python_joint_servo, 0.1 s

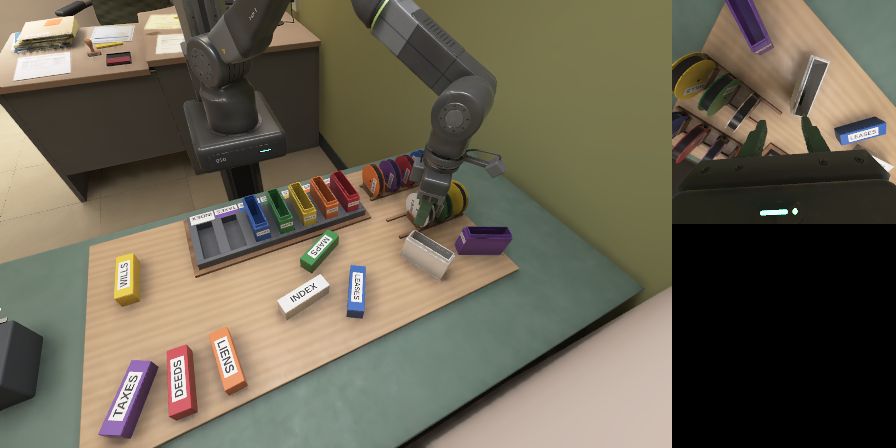R joints -32 54 61 0 65 -14, 625 277 128, -1 -1 -100, 72 -69 0, 49. Torso joints 459. Base. Camera 942 -90 575, -59 31 -75, 42 91 4
arm.servo_j([-0.561, 0.950, 1.058, -0.004, 1.140, -0.241])
arm.gripper.move(0.049)
torso.move(0.459)
base.move(0.000, 0.000, 0.000)

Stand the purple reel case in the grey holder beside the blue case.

arm.servo_j([-0.601, 1.044, 0.865, -0.003, 1.229, -0.315])
